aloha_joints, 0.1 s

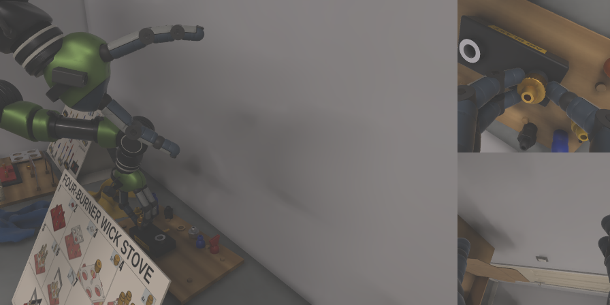R joints 5 13 127 0 -104 0, 651 -272 471, 97 -8 -24, 24 -2 97, 126, tips 0 -75 146, 12 74 147, -12 74 147. L joints -14 19 65 -11 -108 -26, 552 105 61, 19 -16 -97, -75 61 -25, 20, tips 0 20 144, 12 -17 146, -12 -18 146. Torso joints 826. Base. Camera 632 -698 562, 17 91 -37, 98 -19 0
[-0.250, 0.333, 1.142, -0.187, -1.878, -0.455, 0.16, 0.000, 0.020, 0.144, 0.012, -0.017, 0.146, -0.012, -0.018, 0.146, 0.089, 0.233, 2.224, -0.002, -1.822, -0.005, 1.00, 0.000, -0.075, 0.146, 0.012, 0.074, 0.147, -0.012, 0.074, 0.147, 0.826, 0.000, 0.000, 0.000]

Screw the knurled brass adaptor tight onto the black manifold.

[-0.263, 0.320, 1.161, -0.403, -1.692, -1.099, 0.04, 0.000, 0.009, 0.141, 0.012, -0.009, 0.143, -0.012, -0.010, 0.144, 0.089, 0.234, 2.223, -0.002, -1.821, -0.005, 1.00, 0.000, -0.075, 0.146, 0.012, 0.074, 0.147, -0.012, 0.074, 0.147, 0.826, 0.000, 0.000, 0.000]
